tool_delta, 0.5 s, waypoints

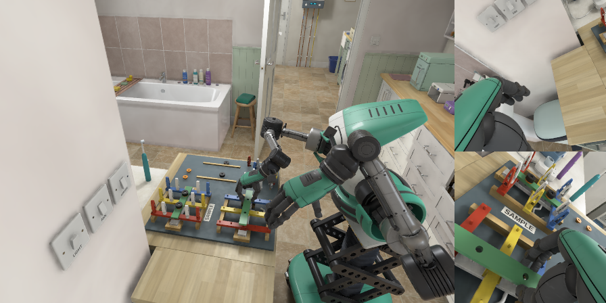R 86 750 838, -2 100 -4, -98 -1 21, 22, tips 16 27 124, 25 64 126, 6 64 125, -10 43 56, -22 42 51. L 158 467 464, 0 100 0, 100 0 9, 96, tips 15 12 123, 21 -106 124, 4 -106 125, -13 -107 122, -28 -104 102. Base. Camera 831, 0 53 85, 100 -1 0

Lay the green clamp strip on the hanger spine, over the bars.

R499501512500500500485t504529490i497484495m500489495r500500500l501499501 L500500500 B500500500
